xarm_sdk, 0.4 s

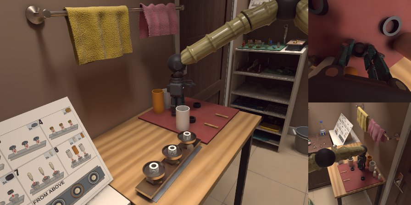R 841 -254 868, -1 -1 -100, -18 98 0, 40. Camera 444 556 1315, 50 -76 -41, -85 -53 -6
arm.set_servo_cartesian([841.3, -253.7, 867.8, -179.8, -0.5, -169.8])
arm.set_gripper_position(300)

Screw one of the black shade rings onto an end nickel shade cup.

arm.set_servo_cartesian([841.6, -254.2, 880.2, -179.8, -0.5, -169.3])
arm.set_gripper_position(194)
